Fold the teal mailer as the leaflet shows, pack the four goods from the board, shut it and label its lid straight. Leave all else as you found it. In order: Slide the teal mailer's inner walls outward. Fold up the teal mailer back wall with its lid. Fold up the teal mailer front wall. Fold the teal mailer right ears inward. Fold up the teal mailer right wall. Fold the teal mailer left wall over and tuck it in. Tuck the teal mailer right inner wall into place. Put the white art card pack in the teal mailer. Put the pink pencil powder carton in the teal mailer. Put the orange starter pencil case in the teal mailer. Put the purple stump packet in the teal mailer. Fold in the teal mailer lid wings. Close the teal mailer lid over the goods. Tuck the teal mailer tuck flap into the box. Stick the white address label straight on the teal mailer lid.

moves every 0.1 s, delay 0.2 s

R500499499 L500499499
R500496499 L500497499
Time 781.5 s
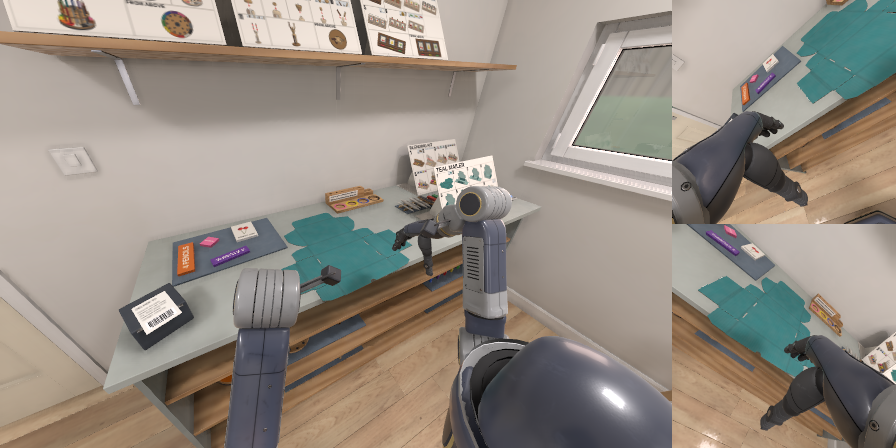C531 R552599366500600500450500586096t515488623i521606624m504606625r487607622l472604602e575614310 L470605321500600500551500414096t515512623i521394624m504394625r487393622l472396602e475619258 E470531

R499490498e500491500 L499490499e500491500
R499482498e500483499 L499482498e500482500
R499475498e500477501 L499475498e500477501
R500474498e500476503 L500475498e501476502
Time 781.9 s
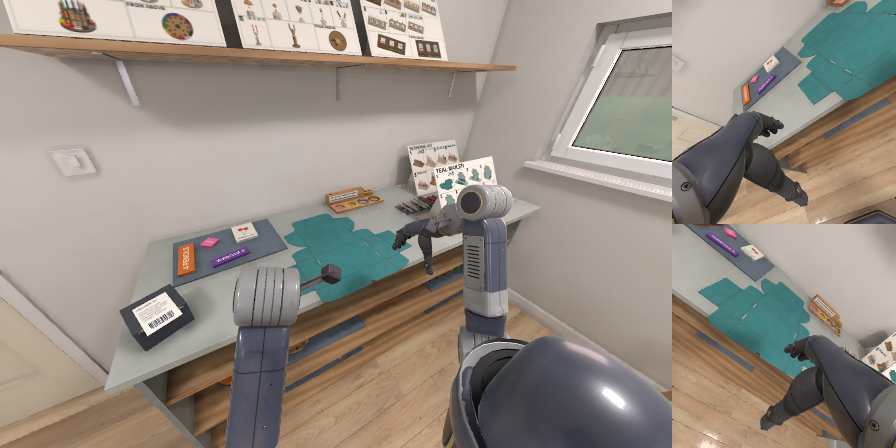C531 R552598366500600500450500586096t515488623i521606624m504606625r487607622l472604602e575615310 L470604321500600500551500414096t515512623i521394624m504394625r487393622l472396602e475619258 E470531

R500476499e500477502 L500476499e500477502
R500478499e500479500 L500479499e500479501
R499480499e500481499 L500481499e500481499
R499486498e499485496 L500487498e499485496
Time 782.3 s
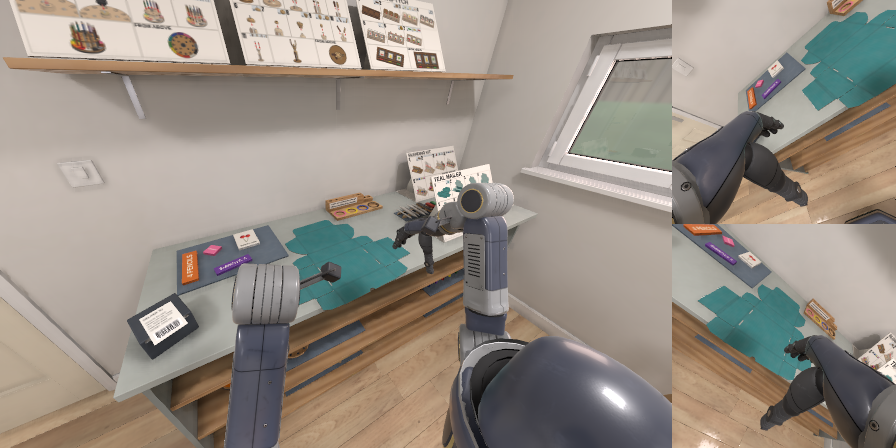C531 R552597366500600500450500586096t515488623i521606624m504606625r487607622l472604602e575613311 L470603321500600500551500414096t515512623i521394624m504394625r487393622l472396602e475618259 E470531

R500494498 L499494498
hold
hold
hold
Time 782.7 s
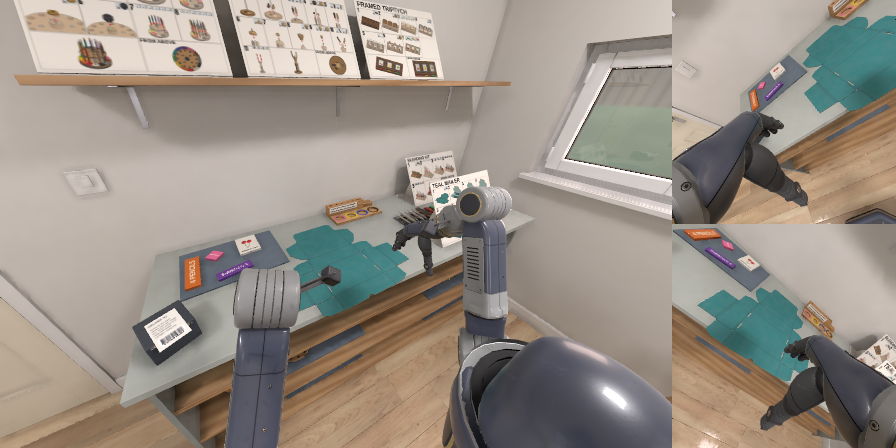C531 R552599366500600500450500586096t515488623i521606624m504606625r487607622l472604602e575614310 L470605321500600500551500414096t515512623i521394624m504394625r487393622l472396602e475619258 E470531

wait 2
L499498500501500500500
L497497503502500500500
L493496506503501501500e492499504
L490494509504501502500e488500506
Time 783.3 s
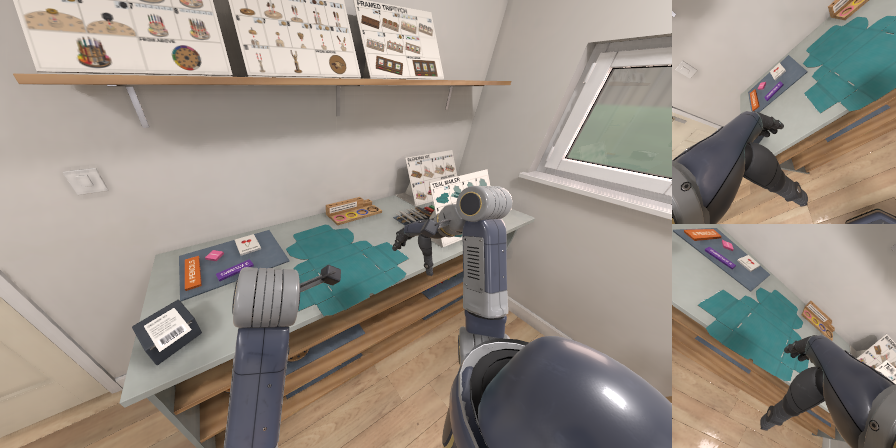C531 R552598366500600500450500586096t515488623i521606624m504606625r487607622l472604602e575614310 L470604321500600501551501414096t515512623i521394624m504394625r487393622l472396602e475618258 E470531

L486492512506501502500e485499507
L483489515507501503500e482499508
L481488517508501503500e479499509
L478488519509502504500e475499509
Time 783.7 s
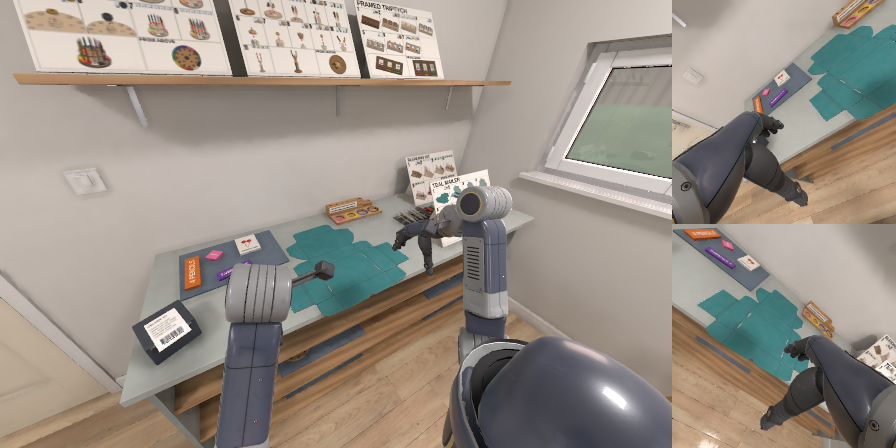C531 R552599366500600500450500586096t515488623i521606624m504606625r487607622l472604602e575614310 L465602327497600508549508413096t515512623i521394624m504394625r487393622l472396602e468618261 E470531

L475487520509502505500e471499508
L473486520509502505500e468498507
L470487519509502505500e465499505
L468488518509503506500e462499502
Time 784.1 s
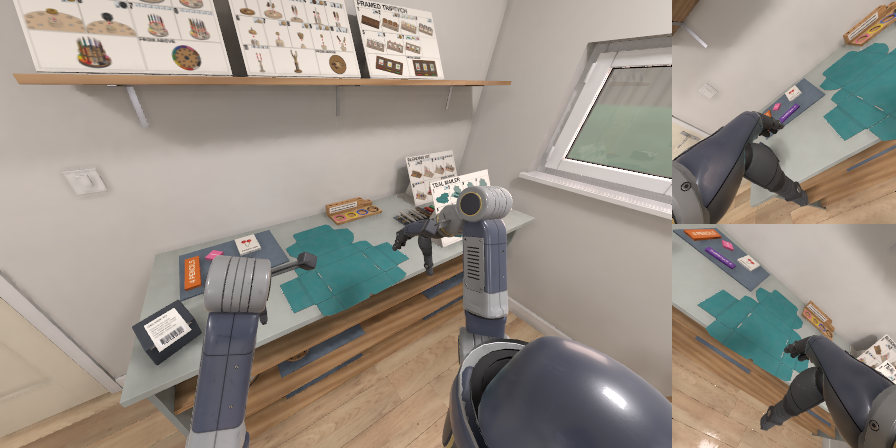C531 R552599366500600500450500586096t515488623i521606624m504606625r487607622l472604602e575614310 L456597335491598519546521414096t515512623i521394624m504394625r487393622l472396602e460618264 E470531

L467490517509503506500e460499499
L465492516508503506500e459499496
L463495513507503506500e458498493
L462498511506503506500e457498489
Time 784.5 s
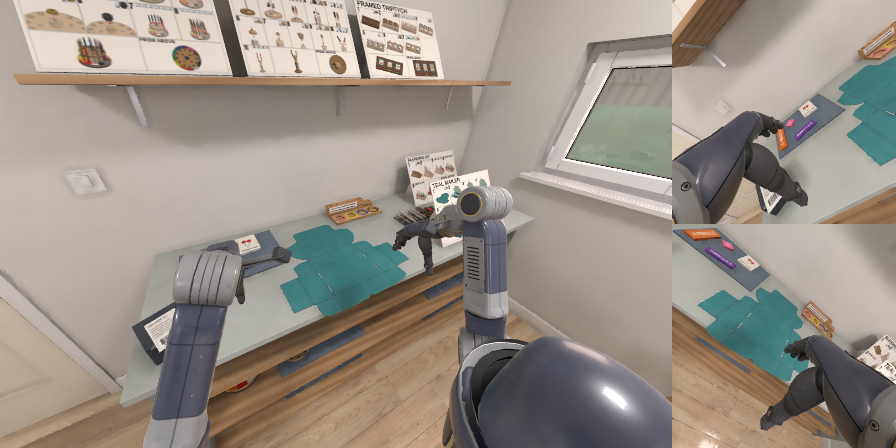C531 R552599366500600500450500586096t515488623i521606624m504606625r487607622l472604602e575614310 L442592344484593532540536416096t515512623i521394624m504394625r487393622l472396602e443617265 E470531

L462501508505503505500e457498485
L461505505504503504500e459497481
L461509502503502503500e461497478
L461513498502502502500e463498475
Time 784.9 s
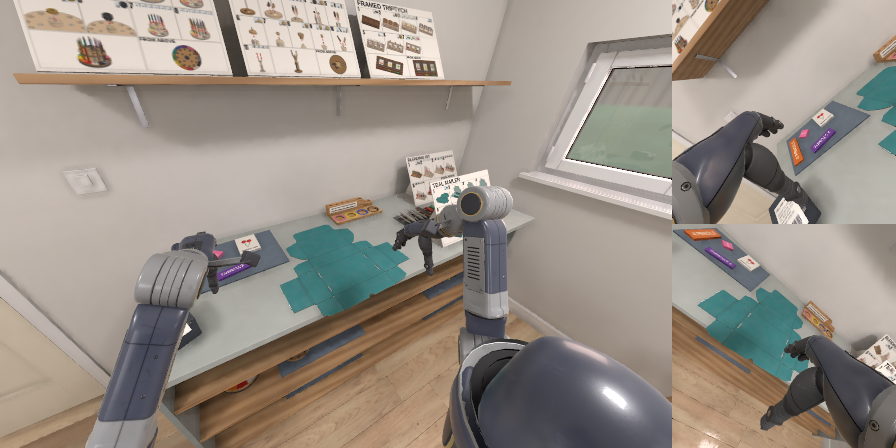C531 R552599366500600500450500586096t515488623i521606624m504606625r487607622l472604602e575614310 L426591350477589540533546417096t515512623i521394624m504394625r487393622l472396602e425616261 E470531

L461515495501502502500e466497473
L461517492e469497471
L462519489500501499500e472497469
L464521487499500498500e476497469
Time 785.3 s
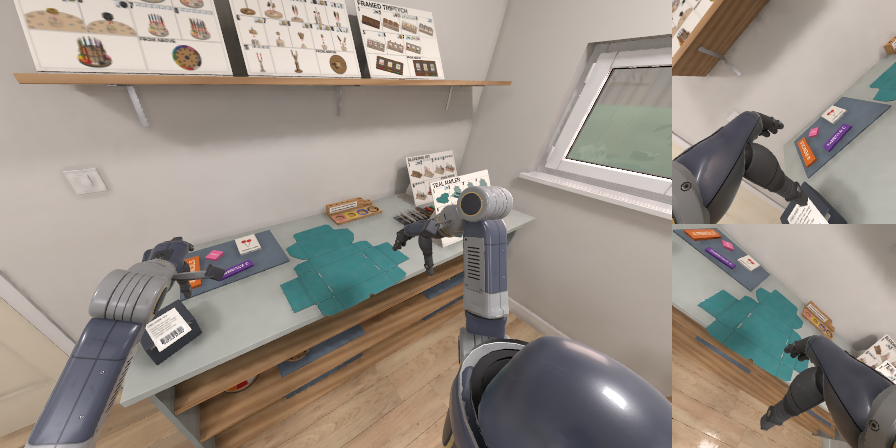C531 R553599366500600500450500586096t515488623i521606624m504606625r487607622l472604602e575614310 L409596351474586543528549418096t515512623i521394624m504394625r487393622l472396602e409615250 E470531

L467520485499500497500e480496470
L469520484500499497500e483497470
L472519483500499497500e486497472
L475518483499499497500e488497475
